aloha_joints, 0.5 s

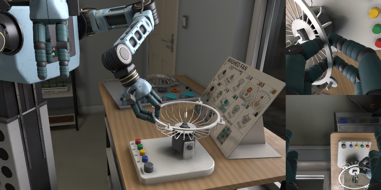R joints -14 111 44 121 -57 102 101, 343 -292 370, 0 0 -100, -57 82 0, 112, tips 19 -66 131, 19 66 131, -19 66 131, -19 -66 131. L joints 102 6 -112 103 -111 82 -69, 464 -7 148, 49 17 -86, -85 -12 -51, 0, tips 21 -2 127, 19 -9 132, -19 -6 130, -19 4 129. Torso joints 735. Base. Camera 673 -687 483, -32 88 -34, 94 34 1
[1.778, 0.112, -1.952, 1.804, -1.945, 1.425, -1.211, 0.00, 0.021, -0.002, 0.127, 0.019, -0.009, 0.132, -0.019, -0.006, 0.130, -0.019, 0.004, 0.129, -0.243, 1.939, 0.774, 2.118, -0.986, 1.783, 1.762, 1.00, 0.019, -0.066, 0.131, 0.019, 0.066, 0.131, -0.019, 0.066, 0.131, -0.019, -0.066, 0.131, 0.735, 0.000, 0.000, 0.000]

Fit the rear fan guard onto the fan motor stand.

[1.785, 0.116, -1.948, 1.809, -1.942, 1.429, -1.213, 0.00, 0.018, -0.019, 0.115, 0.019, 0.027, 0.105, -0.019, 0.026, 0.106, -0.019, -0.027, 0.106, -0.243, 1.938, 0.774, 2.118, -0.987, 1.783, 1.762, 1.00, 0.019, -0.066, 0.131, 0.019, 0.066, 0.131, -0.019, 0.066, 0.131, -0.019, -0.066, 0.131, 0.735, 0.000, 0.000, 0.000]
